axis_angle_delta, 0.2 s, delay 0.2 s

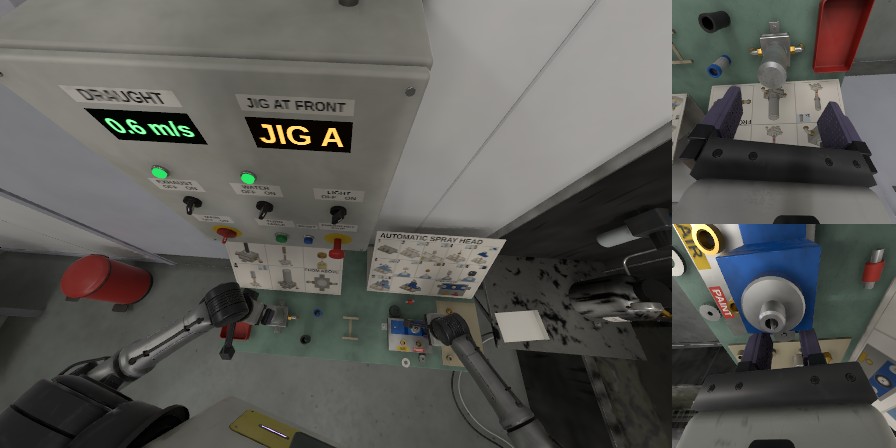R 334 -292 48, 0 0 -100, 94 34 0, 34. L 196 264 245, 0 0 -100, 0 100 0, 94. Base. Camera 219 20 939, 41 14 -90, 32 -95 0

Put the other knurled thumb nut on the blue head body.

right position: -0.9 -0.1 3.7; rotation: 0.00 0.00 1.00 7.0
